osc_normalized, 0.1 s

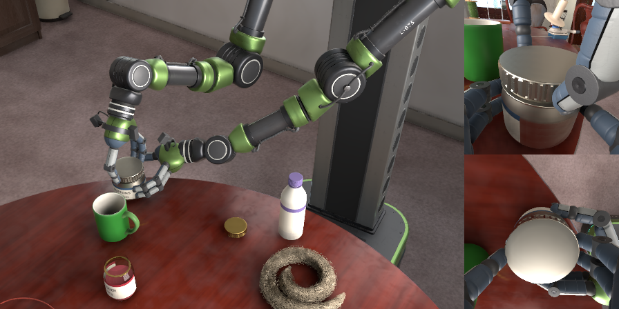R 598 -356 78, -1 1 -100, -100 -10 1, 71, tips 0 -44 145, 12 44 146, -12 44 147. L 591 -355 31, 88 -42 -21, -43 -90 0, 73, tips 0 45 145, 12 -45 146, -12 -45 146. Camera 1340 385 950, -66 -40 -63, -51 86 0

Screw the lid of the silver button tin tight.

[0.000, -0.001, 0.002, 0.000, 0.000, 0.000, -0.14, 0.000, -0.029, 0.000, 0.000, 0.027, 0.000, 0.000, 0.027, 0.000, 0.000, 0.000, 0.000, 0.000, 0.000, 0.000, 0.07, 0.000, 0.000, 0.000, 0.000, 0.000, 0.000, 0.000, 0.000, 0.000]
